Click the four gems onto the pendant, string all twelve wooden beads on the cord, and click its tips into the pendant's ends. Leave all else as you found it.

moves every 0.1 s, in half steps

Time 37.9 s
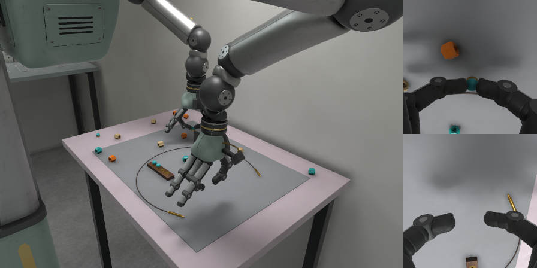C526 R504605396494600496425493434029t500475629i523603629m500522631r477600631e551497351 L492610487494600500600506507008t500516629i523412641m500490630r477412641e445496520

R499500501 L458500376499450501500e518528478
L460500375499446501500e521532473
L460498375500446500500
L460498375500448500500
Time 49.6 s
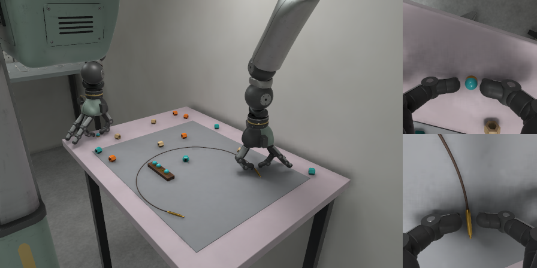C526 R543620441507600501598493520013t500483628i523599632m500514630r477599633e547488395 L404622499496600494563507577019t500519629i523397629m500483631r477397629e359500535

Lm500505500
Lt500497500m500505500
Ri500502498 Lt500496500m500505500
Lt500496500m500505500
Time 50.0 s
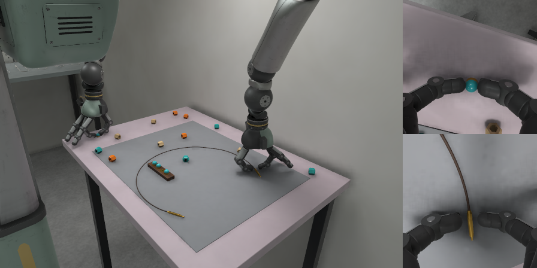C526 R542620440507600501598493520015t500483629i523599633m500515630r477602629e547488395 L404622498496600494563507577011t500517630i523397629m500488631r477397629e359500535

Lt500500499m500502499
Ri500502498 Lt500498498i500503503m500505497r500503502
R500498497 Lt500496497i500506505m500507495r500505505
Ri500505495 Lt500495497i500506505m500508495r500506505
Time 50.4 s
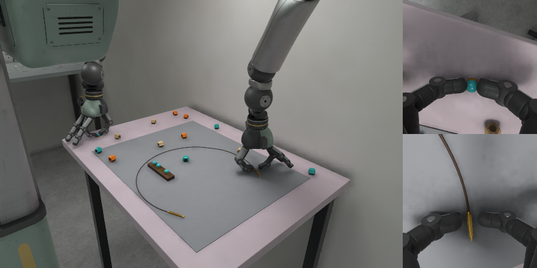C526 R543620441507600501598493520015t500483629i523597634m500515630r477602629e547488395 L404622498496600494563507577009t500516629i523400631m500490630r477400631e359500535

Ri500506495 Lt500494497i500506505m500508496r500506505
L500484497i500506505r500506505e490500495
Ri500504496 L505466493i500506505r500507505e489496494
Ri500502498 L524450473t500495497i500507505r500507505
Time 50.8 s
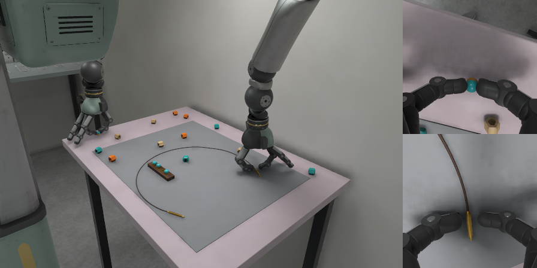C526 R543620441507600501598493520015t500483629i523601630m500515630r477602629e547488395 L405619498496600494563507577008t500516629i523407637m500490630r477407637e357500534

L551442449i500504503r500506504
L573460429501504501500r500506504
L585486418501506501500
L591498416501506501500e675550506
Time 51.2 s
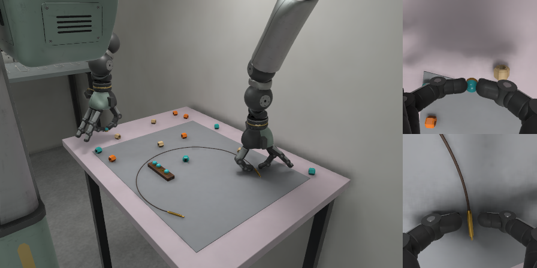C526 R543620440507600501598493520015t500483629i523602629m500515630r477602629e547488395 L419611484496600495565506576008t500516629i523410640m500490630r477414642e378506538

L590500414499506501500e678538488
L587500414500508500500e673528471
L587500414500508500500e660526453
L590498414500508500500e650518440
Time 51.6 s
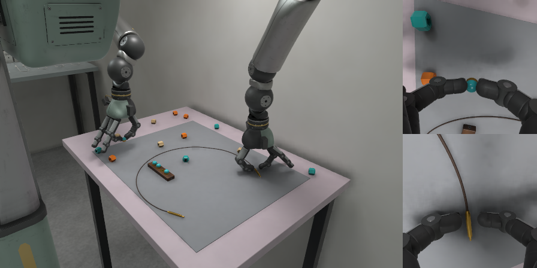C526 R543620441507600501598493520015t500483629i523602629m500515630r477602629e547488395 L439611466495600495569507572008t500516629i523411640m500490630r477415643e415513532

L588498415500508500500e638504432
L588500415500508500500e633486424
L587500417500506500500e615486418
L581500422500506500500e586500422
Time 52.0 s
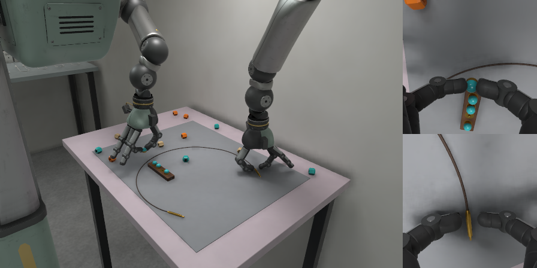C526 R543620440507600501598493520015t500483629i523602629m500515630r477602629e547488395 L459611448494600496572507569008t500516629i523411640m500490630r477415643e444512516

L573502426e566508427
L555510445
L537516464
L518514481
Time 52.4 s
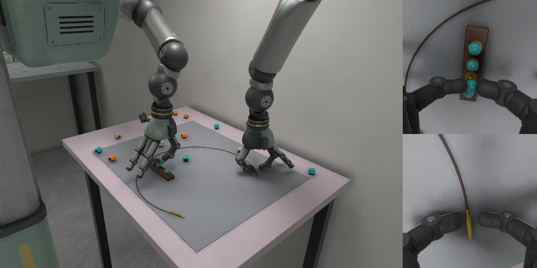C526 R543620440507600501598493520015t500483629i523602629m500515630r477602629e547488395 L472613435494600496573507567008t500516629i523411640m500490630r477415643e455515503

hold
L497500500
hold
hold
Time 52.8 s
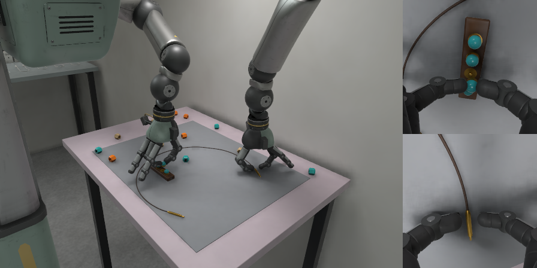C526 R543620440507600501598493520015t500483629i523602629m500515630r477602629e547488395 L473614434494600495573507568008t500516629i523411640m500490630r477415643e455515502

hold
L496498501
hold
hold
L497500503
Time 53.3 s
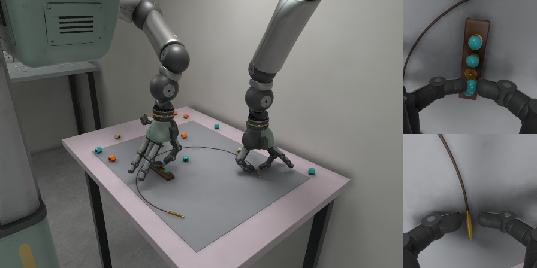C526 R543620440507600501598493520015t500483629i523602629m500515630r477602629e547488395 L472614434494600495573507567008t500516629i523411640m500490630r477415643e455515502

hold
hold
L496506498
L495514497
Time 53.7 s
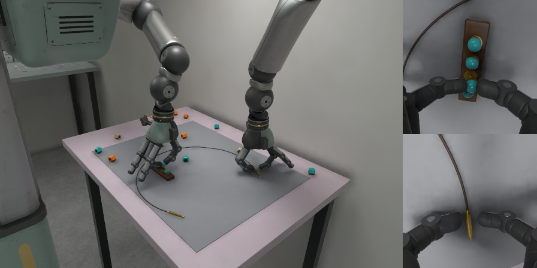C526 R543620440507600501598493520015t500483629i523602629m500515630r477602629e547488395 L472615434494600495573507568008t500516629i523411640m500490630r477415643e455516502

L495516497
L496512498
L497508500
L497506500
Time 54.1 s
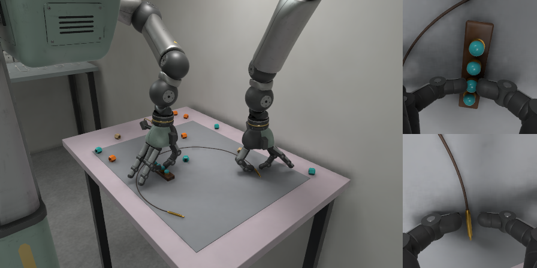C526 R543620440507600501598493520015t500483629i523602629m500515630r477602629e547488395 L472618434494600495573507567008t500516629i523411640m500490630r477415643e454517501

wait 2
L497502500t500496498m500506497
L497504500t500499499m500502499
Lt500501500m500500501
Lm500499500
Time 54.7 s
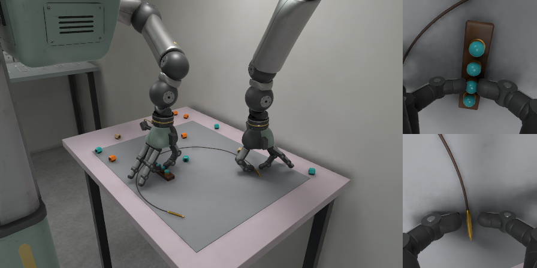C526 R543620440507600501598493520015t500483629i523602629m500515630r477602629e547488395 L472618434494600495573507568009t500516628i523411640m500489630r477415643e454518501

Lt500501500
Lt500501500m500499500
Lt500502500m500499500
L497496500t500502500m500499500
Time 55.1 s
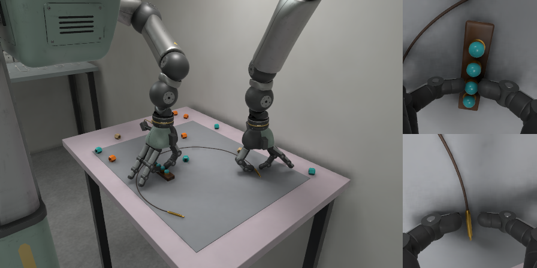C526 R543620440507600501598493520015t500483629i523602629m500515630r477602629e547488395 L472619434494600495573507568012t500518628i523411640m500488630r477415643e454518501

L497482500m500499500
L497470500i500499499r500499499
L497476500t500499500i500493495m500498500r500491494
Lt500498500i500494496r500487491
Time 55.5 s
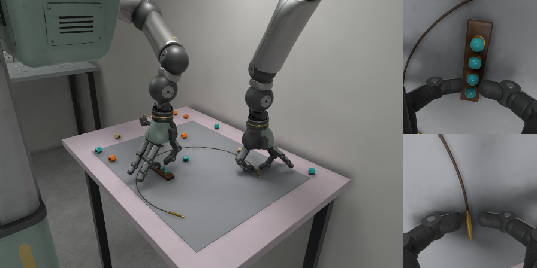C526 R543620440507600501598493520015t500483629i523602629m500515630r477602629e547488395 L472614434495600495573507567015t500519628i523410640m500486631r477413641e455516502

Li500489491r500487490
hold
Lt500498500i500492493m500502500r500493494
L497498500t500495501m500505500
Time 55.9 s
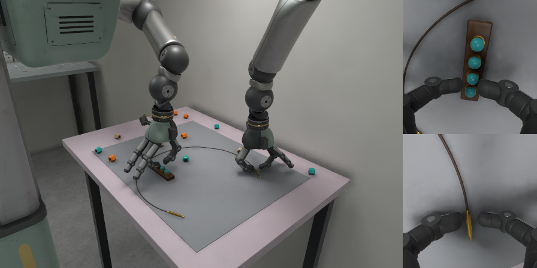C526 R543620440507600501598493520015t500483629i523602629m500515630r477602629e547488395 L472614434494600495573507568013t500517628i523400631m500486631r477400631e455516502

L497496500
L500498500t500496500m500505500
L501500499t500496500m500505500
Lt500496500m500505500
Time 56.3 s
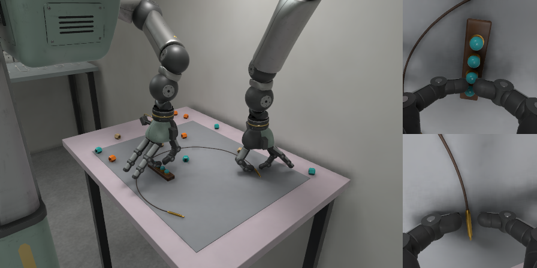C526 R543620440507600501598493520015t500483629i523602629m500515630r477602629e547488395 L472614434494600495573507568003t500512629i523397629m500491631r477397629e455516502

L497500500t500496500m500505500
L497504500t500496500m500503500
L497510500t500498498i500501501m500504497
L497516500t500495496i500506505m500510494r500506505
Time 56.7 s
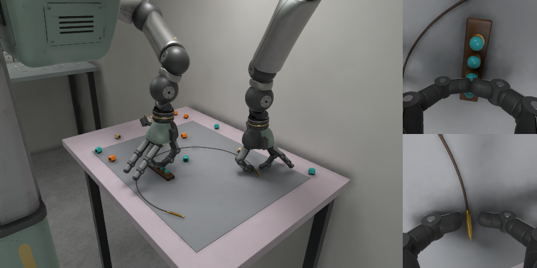C526 R543620440507600501598493520015t500483629i523602629m500515630r477602629e547488395 L472615434494600495573507568000t500509629i523397629m500494631r477397629e455516502

L497522500t500499499m500504498
L496526501t500490494i500506505m500517489r500506505
L496528501t500482488i500506505m500529477r500506505
L496528501500500500500t500477483i500506505m500535468r500506505
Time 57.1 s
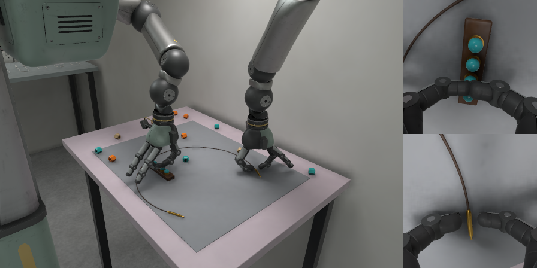C526 R543620440507600501598493520015t500483629i523602629m500515630r477602629e547488396 L472617434495600495574507567000t500507624i523404635m500495626r477404635e454517501

L496522501t500478485i500507505m500534471r500507505
L496510501t500479486m500534472r500505503
L496498501r500503502
L496498501t500479484i500504502m500534469r500504502
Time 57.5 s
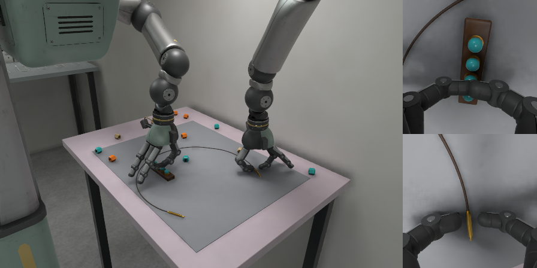C526 R543620440507600501598493520015t500483629i523602629m500515630r477602629e547488396 L472616434495600495574507567000t500507626i523411640m500496628r477411640e455517502

L496500501t500478482i500504502r500505503
Li500504502m500533467
Li500505502r500504502
L497500500t500479482i500504502
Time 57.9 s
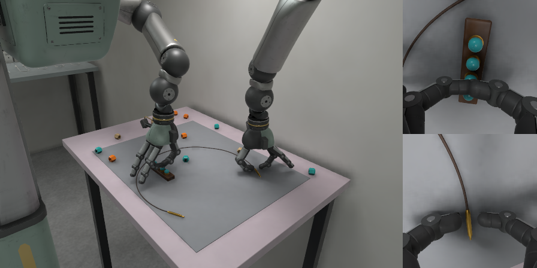C526 R543620440507600501598493520015t500483629i523602629m500515630r477602629e547488395 L472616434495600495574507567000t500507627i523418643m500496629r477417643e455517502

L497490500t500486489i500497498m500524479r500497498
L497480500t500502498i500487492m500502495r500487492
L497476500t500515502i500487492m500484502r500482488e510476502
L497478500t500516503i500487491m500481503r500485489e513470502
